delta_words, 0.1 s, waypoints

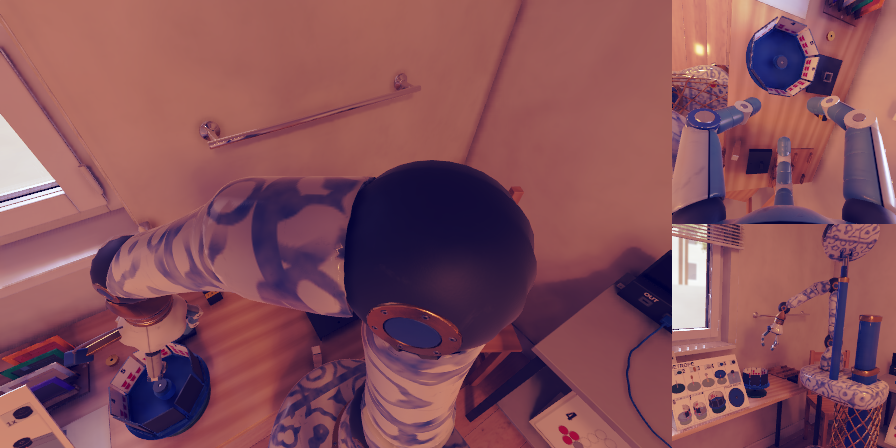R -294 519 222, -28 96 8, -22 -15 96, 59, tips 0 -38 147, 33 19 147, -32 19 147. Base. Head -29 46. Camera 1549, 0 72 69, 100 0 0

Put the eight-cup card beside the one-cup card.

R right 2 down 2 near 15 tipaway 2 ccw 7 tipright 1 open 1t500499501i499500500m500500500 B500500500
